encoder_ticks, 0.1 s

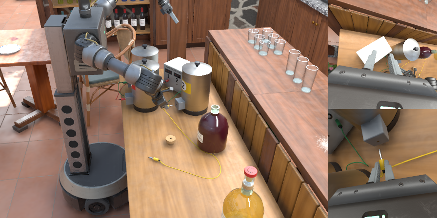R joints 81 39 -122 119 -24 -36 -48, 480 -153 69, 40 38 -84, 31 -91 -26, 14. L joints 127 43 -99 117 -69 0 -14, 569 216 460, 57 -24 -79, -10 -97 22, 34. Torso joints 761. Base. Camera 353 -1828 1180, 6 83 -56, 100 -7 0
2972,2493,664,3397,1778,1634,1502,14,3488,2538,919,3383,1265,2052,1892,34,761,0,0,2048

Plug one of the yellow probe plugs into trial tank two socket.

2973,2492,665,3394,1776,1637,1505,0,3488,2539,919,3383,1265,2052,1892,34,761,0,0,2048
